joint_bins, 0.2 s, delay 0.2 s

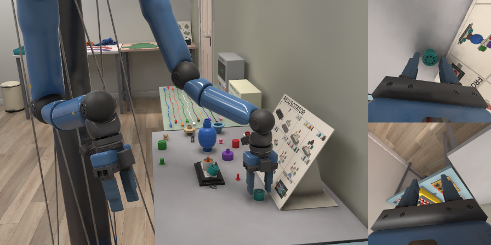R joints 15 -12 122 0 -89 -26, 415 -305 179, 34 -9 -94, -17 97 -15, 52. L joints -8 22 57 0 -79 -36, 549 147 36, 0 0 -100, 69 72 0, 47. Torso joints 816. Base. Camera 963 -831 623, -55 77 -33, 82 57 -3

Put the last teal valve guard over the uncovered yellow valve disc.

128 128 128 128 128 128 142 128 129 124 128 131 128 127 128 128 128 128
